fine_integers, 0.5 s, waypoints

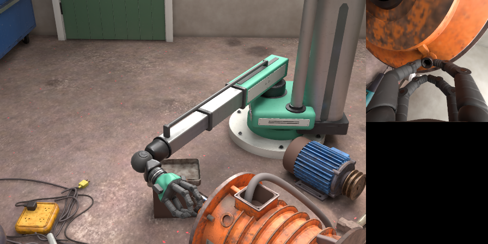R 386 923 288, -71 67 -23, -37 -8 92, 18, tips 18 -16 146, 18 18 145, -18 6 143, -18 -4 143. Camera 349 1907 1184, 6 -86 -51, -100 -6 -1
38612,92343,28789,12090,-18947,-17308,1802,1846,-1595,14599,1842,1807,14494,-1842,562,14301,-1842,-424,14330

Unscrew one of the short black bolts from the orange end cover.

37685,91601,29853,22264,-13937,-21514,50,1827,795,13443,1842,-1357,12955,-1842,-1961,12777,-1842,2093,12705
